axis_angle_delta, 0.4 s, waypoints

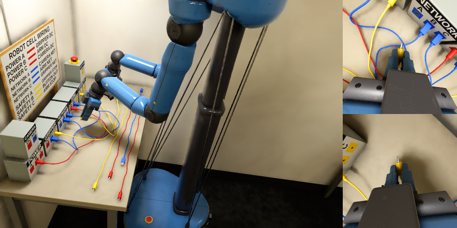R 452 -323 904, 31 -26 -91, -64 -77 0, 12. L 471 47 917, 36 20 -91, 49 -87 0, 12. Base. Camera 123 1029 1711, -5 -81 -58, -99 -4 15

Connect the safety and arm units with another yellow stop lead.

right position: 4.3 2.9 -0.5; rotation: 0.01 0.01 1.00 28.1; gripper: 0.0
left position: 1.7 -15.1 -1.0; rotation: 0.00 0.00 -1.00 22.2; gripper: 0.0
base: 0.0 0.0 0.0
